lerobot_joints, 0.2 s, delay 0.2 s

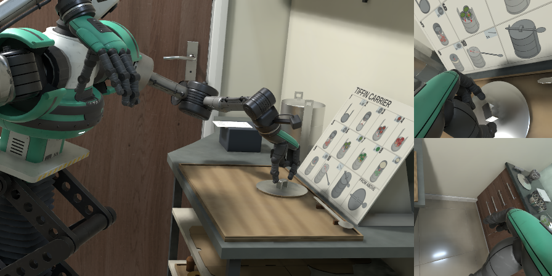R joints 119 100 -56 137 -81 102 -133, 327 -335 311, -1 0 -100, 98 -18 -1, 96, tips 15 -12 123, 21 106 124, 4 106 125, -13 107 122, -28 104 102. L joints 71 39 -60 99 30 -113 101, 573 232 47, 0 0 -100, -49 -87 0, 26, tips 15 -19 124, 15 -76 125, 6 -43 74, -10 -40 66, -21 -39 60. Torso joints 185. Base. Camera 838 -1458 535, -26 94 -23, 95 29 8
{"right_j1.pos": 118.9, "right_j2.pos": 99.7, "right_j3.pos": -55.9, "right_j4.pos": 136.9, "right_j5.pos": -81.0, "right_j6.pos": 102.2, "right_j7.pos": -133.3, "right_grip.pos": 100, "right_thumb_x.pos": 15.0, "right_thumb_y.pos": -12.1, "right_thumb_z.pos": 123.1, "right_index_x.pos": 21.1, "right_index_y.pos": 105.7, "right_index_z.pos": 124.2, "right_middle_x.pos": 4.0, "right_middle_y.pos": 106.3, "right_middle_z.pos": 125.3, "right_ring_x.pos": -12.5, "right_ring_y.pos": 106.7, "right_ring_z.pos": 121.6, "right_little_x.pos": -28.1, "right_little_y.pos": 104.4, "right_little_z.pos": 102.2, "left_j1.pos": 70.5, "left_j2.pos": 38.5, "left_j3.pos": -59.9, "left_j4.pos": 98.6, "left_j5.pos": 30.0, "left_j6.pos": -112.8, "left_j7.pos": 100.6, "left_grip.pos": 27, "left_thumb_x.pos": 14.7, "left_thumb_y.pos": -18.5, "left_thumb_z.pos": 124.0, "left_index_x.pos": 15.2, "left_index_y.pos": -75.6, "left_index_z.pos": 125.3, "left_middle_x.pos": 6.1, "left_middle_y.pos": -43.4, "left_middle_z.pos": 74.2, "left_ring_x.pos": -9.7, "left_ring_y.pos": -40.0, "left_ring_z.pos": 66.0, "left_little_x.pos": -21.5, "left_little_y.pos": -39.2, "left_little_z.pos": 59.6, "t1.pos": 184.7, "forward.pos": 0.0, "left.pos": 0.0, "turn_left.pos": 0.0}

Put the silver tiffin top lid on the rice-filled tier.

{"right_j1.pos": 118.9, "right_j2.pos": 99.7, "right_j3.pos": -56.0, "right_j4.pos": 136.9, "right_j5.pos": -81.0, "right_j6.pos": 102.2, "right_j7.pos": -133.3, "right_grip.pos": 100, "right_thumb_x.pos": 14.9, "right_thumb_y.pos": -12.0, "right_thumb_z.pos": 123.1, "right_index_x.pos": 21.1, "right_index_y.pos": 105.6, "right_index_z.pos": 124.3, "right_middle_x.pos": 3.9, "right_middle_y.pos": 106.3, "right_middle_z.pos": 125.3, "right_ring_x.pos": -12.6, "right_ring_y.pos": 106.7, "right_ring_z.pos": 121.6, "right_little_x.pos": -28.2, "right_little_y.pos": 104.3, "right_little_z.pos": 102.2, "left_j1.pos": 69.7, "left_j2.pos": 38.3, "left_j3.pos": -60.3, "left_j4.pos": 98.1, "left_j5.pos": 29.3, "left_j6.pos": -111.9, "left_j7.pos": 101.0, "left_grip.pos": 17, "left_thumb_x.pos": 14.8, "left_thumb_y.pos": -25.1, "left_thumb_z.pos": 124.0, "left_index_x.pos": 15.3, "left_index_y.pos": -67.9, "left_index_z.pos": 125.3, "left_middle_x.pos": 6.1, "left_middle_y.pos": -43.5, "left_middle_z.pos": 74.7, "left_ring_x.pos": -9.7, "left_ring_y.pos": -40.0, "left_ring_z.pos": 65.4, "left_little_x.pos": -21.2, "left_little_y.pos": -39.2, "left_little_z.pos": 60.3, "t1.pos": 184.8, "forward.pos": 0.0, "left.pos": 0.0, "turn_left.pos": 0.0}
